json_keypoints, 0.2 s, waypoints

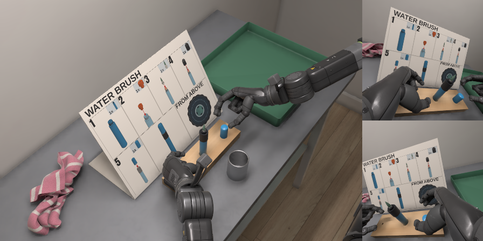R 485 -163 114, 25 74 -62, 95 -33 -1, 45, tips 15 17 124, 23 76 125, 7 76 125, -10 40 66, -22 40 59. L 493 4 99, 9 -82 -57, -99 -10 -1, 22, tips 15 -21 124, 15 -73 125, 6 -44 74, -10 -40 66, -22 -39 60. Camera 132 521 1008, 39 -52 -76, -82 -58 -2
{"right": {"points": [455.0, -252.5, 188.3, 454.2, -152.7, 114.3, 515.1, -173.7, 113.3], "thumb": [15.1, 17.0, 124.0], "index": [23.3, 76.5, 125.3], "middle": [6.6, 76.5, 124.9], "ring": [-9.6, 40.0, 66.1], "little": [-21.6, 39.5, 59.2]}, "left": {"points": [482.9, 101.9, 167.6, 472.6, 1.8, 98.8, 514.3, 6.1, 99.1], "thumb": [15.0, -21.1, 124.1], "index": [15.1, -72.5, 125.5], "middle": [6.3, -43.6, 74.0], "ring": [-10.1, -40.2, 65.8], "little": [-21.5, -38.8, 59.7]}}

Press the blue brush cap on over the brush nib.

{"right": {"points": [451.4, -262.3, 180.6, 452.7, -158.9, 111.7, 513.8, -180.0, 111.4], "thumb": [14.9, 16.8, 123.8], "index": [23.3, 76.4, 124.7], "ring": [-9.6, 40.0, 66.2], "little": [-21.4, 39.4, 58.7]}, "left": {"points": [482.2, 104.8, 170.3, 471.7, 5.2, 100.9, 513.4, 9.4, 101.3], "thumb": [14.6, -20.6, 123.9], "index": [15.6, -72.7, 125.2], "middle": [6.3, -43.7, 74.3], "ring": [-10.2, -40.2, 65.8], "little": [-21.3, -38.8, 59.8]}}
